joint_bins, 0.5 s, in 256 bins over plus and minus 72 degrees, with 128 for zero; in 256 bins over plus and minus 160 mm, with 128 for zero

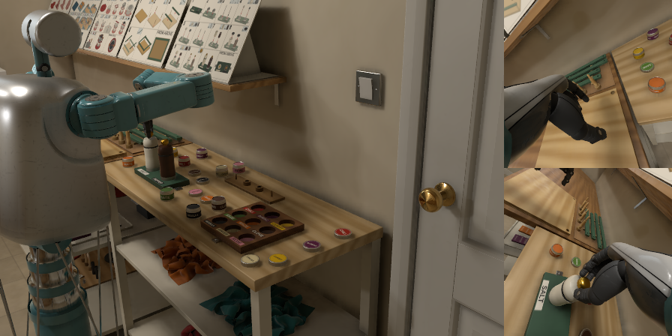R joints 103 15 -93 101 69 -59 45, 481 72 158, 0 0 -100, 66 75 0, 24, tips 15 21 124, 24 60 125, 6 60 126. L joints 6 65 24 128 65 -87 33, 428 400 174, 1 -10 -100, -99 -10 0, 43, tips 15 -7 125, 15 -86 125, 6 -44 74. Torso joints 266. Base. Camera -679 -1354 656, 73 60 -34, 63 -78 -4

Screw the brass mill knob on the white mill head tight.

128 125 127 131 118 118 152 41 128 133 127 127 125 128 128 127 127 128 128 128 128 128 128 128 115 128 128 128 128 128 128 128 128 128 128 128 128 128
